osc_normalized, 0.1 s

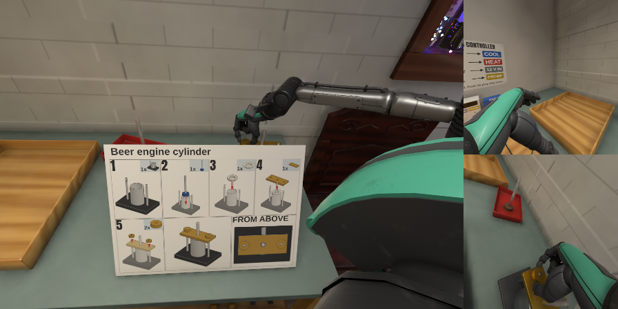R 473 -466 141, -2 0 -100, 100 -1 -2, 18, tips 11 23 124, 20 68 126, 7 44 71, -9 40 63, -21 40 57. L 485 249 204, 61 -41 -67, -78 -48 -41, 96, tips 15 12 123, 21 -106 124, 4 -106 125, -13 -107 122, -28 -104 102. Base. Head -41 37. Camera 107 -57 555, 54 -53 -65, -65 -75 6

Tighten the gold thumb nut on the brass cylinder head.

[0.000, 0.000, 0.000, 0.000, 0.000, 0.000, 0.87, -0.003, 0.017, 0.000, 0.002, -0.013, 0.002, 0.000, 0.000, 0.000, 0.000, 0.000, 0.000, 0.000, 0.000, 0.000, 0.000, 0.000, 0.000, 0.000, 0.000, 0.000, -1.00, 0.000, 0.000, 0.000, 0.000, 0.000, 0.000, 0.000, 0.000, 0.000, 0.000, 0.000, 0.000, 0.000, 0.000, 0.000, 0.000, 0.000, 0.000, 0.000, 0.000]
